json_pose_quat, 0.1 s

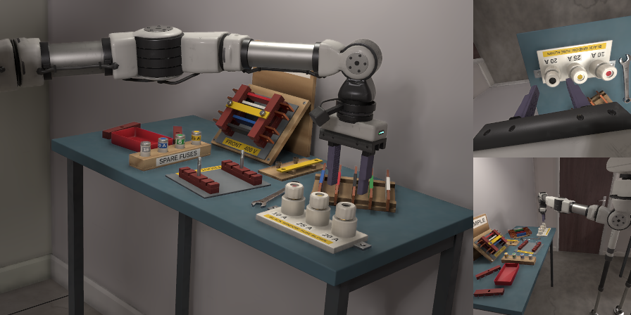R 560 -621 112, -1 0 -100, 26 97 0, 54. Camera -738 -1014 573, 86 41 -30, 44 -89 5
{"arm": {"position": [0.560, -0.621, 0.112], "rotation": [0.003, -0.132, -0.991, -0.001], "gripper": 0.054}}

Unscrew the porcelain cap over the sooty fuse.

{"arm": {"position": [0.563, -0.621, 0.091], "rotation": [0.000, -0.319, -0.948, 0.002]}}
